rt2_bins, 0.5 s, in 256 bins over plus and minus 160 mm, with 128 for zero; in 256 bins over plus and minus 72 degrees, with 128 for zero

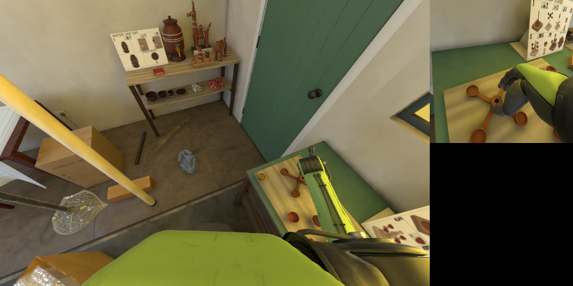R 399 -445 909, 35 -1 -94, -41 -90 -14, 45, tips 15 19 124, 24 78 125, 6 79 125, -10 40 65. Base. Camera 122 2 1584, 56 2 -83, 3 -100 0

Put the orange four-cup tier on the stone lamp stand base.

0 130 127 102 131 128 131 128 128 127 128 128 128 128 128 127 129 128 128 129 128 128 128
